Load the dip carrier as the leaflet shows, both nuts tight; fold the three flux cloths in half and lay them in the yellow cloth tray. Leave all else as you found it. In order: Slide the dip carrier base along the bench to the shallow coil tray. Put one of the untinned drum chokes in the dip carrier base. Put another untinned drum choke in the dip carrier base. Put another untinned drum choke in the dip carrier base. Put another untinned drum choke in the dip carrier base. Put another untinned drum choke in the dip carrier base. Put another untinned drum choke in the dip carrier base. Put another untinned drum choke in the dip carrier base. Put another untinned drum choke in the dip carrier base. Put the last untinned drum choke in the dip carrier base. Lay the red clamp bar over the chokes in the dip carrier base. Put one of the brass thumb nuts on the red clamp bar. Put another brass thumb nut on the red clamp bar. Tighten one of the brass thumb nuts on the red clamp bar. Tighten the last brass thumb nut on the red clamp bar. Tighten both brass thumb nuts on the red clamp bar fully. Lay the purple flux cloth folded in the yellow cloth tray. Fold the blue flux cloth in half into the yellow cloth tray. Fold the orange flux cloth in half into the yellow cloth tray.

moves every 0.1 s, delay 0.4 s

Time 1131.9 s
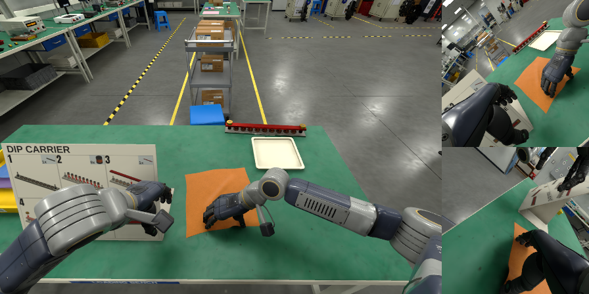C543 R503647321498600501400498501096t515491622i521606624m504606625r487607621l472604602e599593288 L461607308504600501484501401067t515494624i521412625m504412625r487411621l473410609e395605272 E500543

Rt503501501
Rt501501500
Rt503501500m500499500
Rt502501500
Rt503501501
Rt500501501
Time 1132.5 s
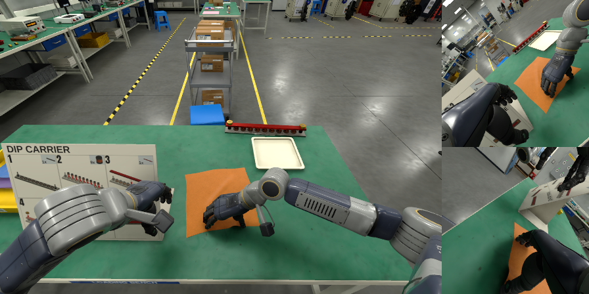C543 R503647321498600501400498501096t515491623i521606624m504606625r487607621l472604602e599593288 L461607309504600501484501401067t515494624i521412625m504412625r487411621l473409609e395605272 E500543

Rt503501500
Rt502501500
hold
Rt501501500m500500501
Rt504501500
Rt501501500
Rt503501501
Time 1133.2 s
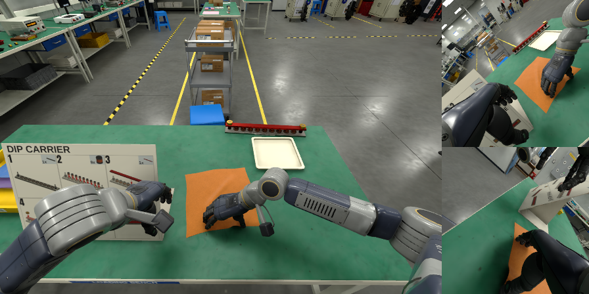C543 R503647320498600501400498501096t515491622i521606624m504606625r487607621l472604602e599593289 L461607309504600501484501401067t515494624i521412625m504412625r487411621l473409609e395605272 E500543

Rt500501501
hold
Rt504501500m501500500
Rt502501500
hold
hold
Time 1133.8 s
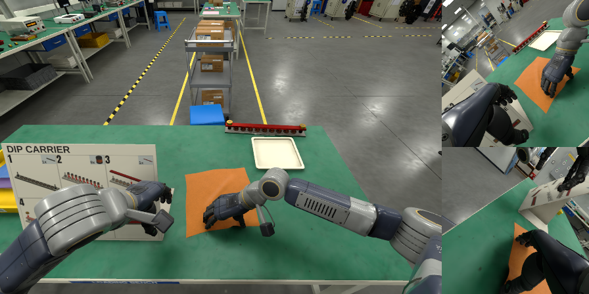C543 R503647320498600501400498501096t515491623i521606624m504606626r487607621l472604602e599593288 L461607309504600501484501401067t515494624i521412625m504412625r487411621l473410609e395605272 E500543

Rt503501500
Rt501501500
Rt503501501
Rt500501501
Rt503501501
Rt502501500
hold
Rt502501500
hold
Rt504501500
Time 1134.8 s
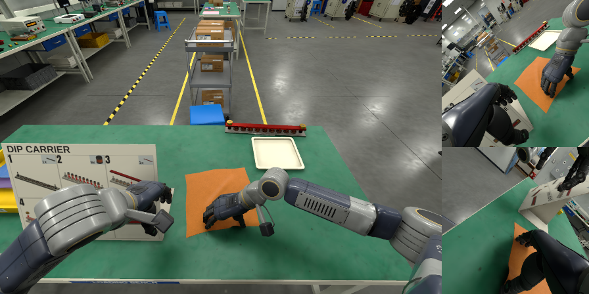C543 R503647321498600501400498501096t515491623i521606624m504606625r487607621l472604602e599593289 L461607309504600501484501401067t515494624i521412625m504412625r487411621l473410609e395605272 E500543

Rt501501500
Rt503501501
Rt500501501
Rt503501501
Rt502501500
Rt503501500
Rm500500499
Rt502501500
hold
